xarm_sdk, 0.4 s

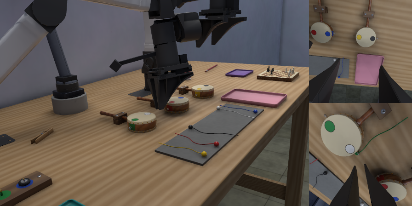R 281 83 40, 18 -3 -98, -91 38 -18, 16. L 274 308 169, -1 -2 -100, 1 100 -2, 75. Camera 742 -414 256, -66 69 -30, 73 68 -6
right.set_servo_cartesian([281.0, 82.7, 40.3, -169.6, 2.4, -112.2])
right.set_gripper_position(182)
left.set_servo_cartesian([274.1, 307.8, 169.1, -178.7, -0.3, 179.2])
left.set_gripper_position(850)

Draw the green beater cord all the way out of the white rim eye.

right.set_servo_cartesian([283.5, 79.6, 30.6, -168.6, 0.4, -109.3])
left.set_servo_cartesian([274.2, 307.7, 169.1, -178.7, -0.3, 179.3])
